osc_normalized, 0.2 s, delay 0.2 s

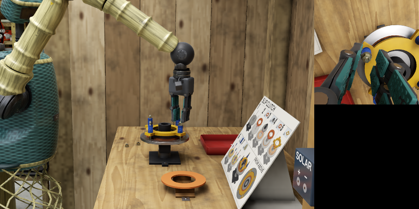R 771 -220 185, -1 0 -100, -94 35 1, 26. Base. Camera 881 -1688 512, -13 97 -19, 99 14 1

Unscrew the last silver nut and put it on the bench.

[-0.001, 0.003, -0.001, 0.000, 0.000, 0.000, 0.54, 0.000, 0.000, 0.000]
